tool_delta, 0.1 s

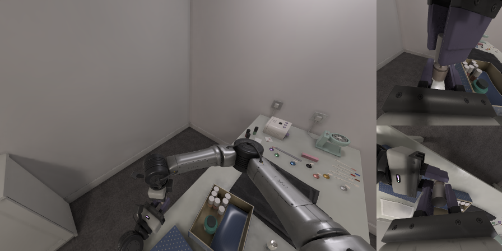R -104 535 245, 0 100 0, 8 0 100, 27. L -102 587 248, 54 0 84, 84 0 -54, 26. Base. Camera 767, 0 61 79, 100 0 0

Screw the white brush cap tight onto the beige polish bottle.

R500500501500500553497 L500500500500500500494
